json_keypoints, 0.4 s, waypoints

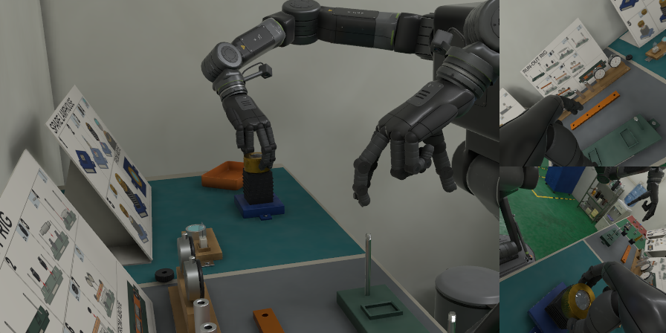R 484 -115 112, 0 0 -100, -33 94 0, 54, tips 15 12 124, 24 82 126, 6 81 126, -10 40 66, -21 39 60. L 410 430 216, 0 0 -100, -100 0 0, 96, tips 15 12 123, 23 -106 124, 6 -106 125, -10 -40 66, -21 -39 60. Base. Camera 746 1104 471, -19 -94 -29, -98 21 -4
{"right": {"points": [484.7, -114.3, 232.2, 496.4, -149.6, 112.2, 472.0, -79.7, 112.1], "thumb": [15.0, 12.5, 124.4], "index": [23.8, 82.0, 125.7], "middle": [6.3, 81.1, 125.8], "ring": [-9.6, 40.1, 66.2], "little": [-21.1, 38.8, 59.6]}, "left": {"points": [410.4, 430.5, 335.6, 352.3, 430.3, 215.7, 468.3, 430.3, 215.6], "thumb": [15.1, 12.3, 123.0], "index": [23.2, -105.5, 124.3], "middle": [5.9, -106.2, 125.3], "ring": [-9.8, -40.2, 66.3], "little": [-20.9, -38.9, 59.6]}, "base": [0.0, 0.0, 0.000]}

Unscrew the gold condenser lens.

{"right": {"points": [483.2, -114.1, 232.3, 494.0, -140.8, 112.3, 473.8, -87.0, 112.3], "thumb": [14.8, 13.5, 124.4], "index": [23.8, 75.8, 125.7], "middle": [6.4, 78.0, 125.4], "ring": [-9.7, 40.4, 66.0], "little": [-20.9, 39.6, 58.7]}, "left": {"points": [410.7, 430.8, 335.3, 352.6, 430.6, 215.4, 468.6, 430.6, 215.3], "thumb": [15.0, 12.0, 123.1], "index": [23.1, -105.6, 124.2], "middle": [6.0, -106.2, 125.3], "ring": [-10.3, -40.9, 67.0], "little": [-20.7, -38.9, 59.4]}, "base": [0.0, -0.1, 0.000]}
